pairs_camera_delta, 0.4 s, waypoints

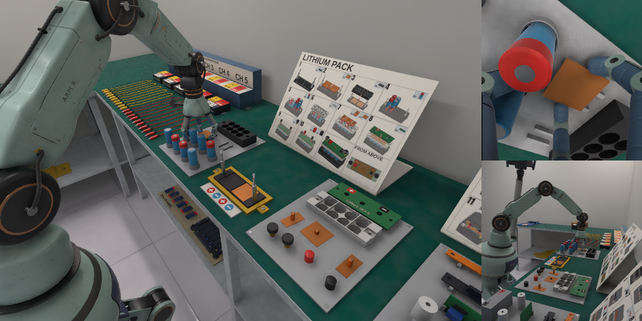R -143 -91 981, 6 82 57, 76 -41 51, 56, tips 0 -32 146, 33 19 146, -33 18 146. Base. Camera 490, -5 -82 -57

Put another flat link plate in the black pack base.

position x=-2 y=-13 z=-10 rotation rx=-0.4 ry=-0.1 rz=+0.1 grip=-15 thumb thumb_x=+0 thumb_y=+1 thumb_z=+0 index index_x=-4 index_y=-2 index_z=-1 middle middle_x=+3 middle_y=-1 middle_z=-1 | base forward=+0 left=+0 turn_left=+0.0
